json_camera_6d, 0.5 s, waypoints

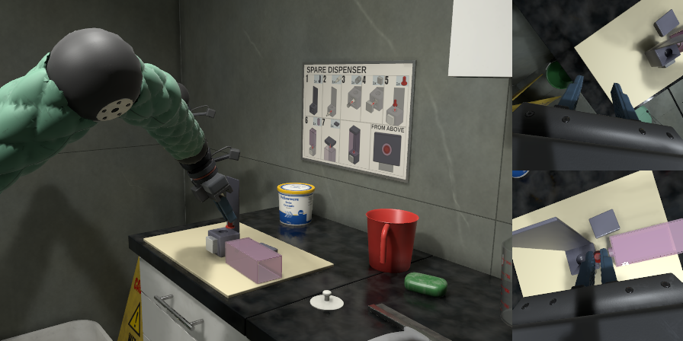R -66 111 1233, 42 81 41, 50 17 -85, 11. L -163 -14 1465, 34 93 12, -20 19 -96, 48. Base. Camera 465, 0 -98 -20
{"right": {"position": [-0.066, 0.111, 1.233], "rotation": [0.755, -0.564, 0.335, 0.501, 0.167, -0.849], "gripper": 0.011}, "left": {"position": [-0.163, -0.014, 1.465], "rotation": [0.920, -0.304, -0.248, -0.196, 0.191, -0.962], "gripper": 0.048}, "base": [0.000, 0.000, 0.000]}

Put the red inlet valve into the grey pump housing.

{"right": {"position": [-0.085, 0.112, 1.268], "rotation": [0.716, -0.586, 0.379, 0.562, 0.163, -0.811], "gripper": 0.008}, "left": {"position": [-0.163, -0.014, 1.464], "rotation": [0.920, -0.305, -0.248, -0.196, 0.192, -0.962], "gripper": 0.048}, "base": [0.000, 0.000, -0.001]}
